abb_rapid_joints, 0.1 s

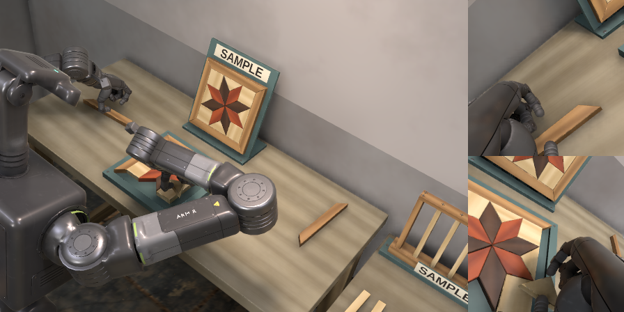R joints 116 36 -98 132 -115 96 -71, 434 -112 55, 0 -1 -100, 97 -25 0, 17, tips 17 24 107, 17 68 108, 6 44 63, -10 43 56, -22 42 51. L joints 74 57 -52 114 57 -82 46, 543 256 44, 0 -4 -100, -100 4 0, 21, tips 17 -21 107, 17 -72 108, 7 -43 74, -10 -40 66, -21 -39 60. Torso joints 166. Base. Camera -311 -770 1074, 62 41 -67, 63 -77 10
T_ROB_R: MoveAbsJ [116.5,36.3,-98.0,132.1,-114.5,95.5,-70.6], vmax, fine, tool0;
T_ROB_R: g_MoveTo 17.1;
T_ROB_R: Set_thumb [17.2,23.9,107.1];
T_ROB_R: Set_index [17.1,67.5,108.1];
T_ROB_R: Set_middle [6.4,44.5,62.7];
T_ROB_R: Set_ring [-10.1,43.3,55.8];
T_ROB_R: Set_little [-22.1,42.0,50.7];
T_ROB_L: MoveAbsJ [74.4,57.2,-51.8,113.5,57.4,-82.2,45.9], vmax, fine, tool0;
T_ROB_L: g_MoveTo 21.2;
T_ROB_L: Set_thumb [17.2,-21.4,106.8];
T_ROB_L: Set_index [17.0,-72.3,107.8];
T_ROB_L: Set_middle [6.5,-43.0,74.0];
T_ROB_L: Set_ring [-9.5,-40.0,65.6];
T_ROB_L: Set_little [-21.0,-39.4,59.8];
Set_torso [165.9];
Set_base [0.0,0.0,0.0];

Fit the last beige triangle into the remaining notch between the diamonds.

T_ROB_R: MoveAbsJ [115.3,28.9,-96.6,131.6,-115.6,93.4,-71.9], vmax, fine, tool0;
T_ROB_R: g_MoveTo 2.0;
T_ROB_R: Set_thumb [17.6,31.2,104.2];
T_ROB_R: Set_index [18.4,58.5,104.1];
T_ROB_R: Set_middle [6.4,44.5,62.6];
T_ROB_R: Set_ring [-10.2,43.6,55.7];
T_ROB_R: Set_little [-21.5,41.6,51.0];
T_ROB_L: MoveAbsJ [72.1,59.0,-52.0,112.8,54.2,-81.5,49.5], vmax, fine, tool0;
T_ROB_L: g_MoveTo 21.7;
T_ROB_L: Set_thumb [17.2,-22.1,106.8];
T_ROB_L: Set_index [17.0,-72.0,107.8];
T_ROB_L: Set_middle [6.5,-43.4,73.5];
T_ROB_L: Set_ring [-9.5,-40.1,65.3];
T_ROB_L: Set_little [-20.8,-39.4,60.0];
Set_base [-0.1,0.0,0.0];
